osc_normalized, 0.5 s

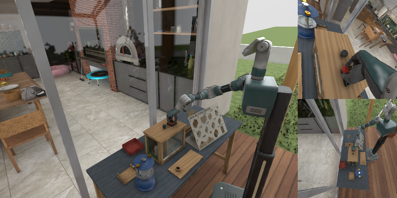R 578 100 1026, -1 0 -100, 91 42 -1, 13, tips 15 26 125, 15 64 126, 7 45 70, -10 42 62, -21 41 56. Base. Camera 178 1203 1803, 43 -79 -43, -89 -46 -5

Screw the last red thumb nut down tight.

[0.000, 0.000, 0.000, 0.000, 0.000, 0.000, 0.83, -0.109, 0.043, 0.000, 0.105, -0.041, 0.001, 0.000, 0.000, 0.000, 0.000, 0.000, 0.000, 0.000, 0.000, 0.000, 0.000, 0.000, 0.000]
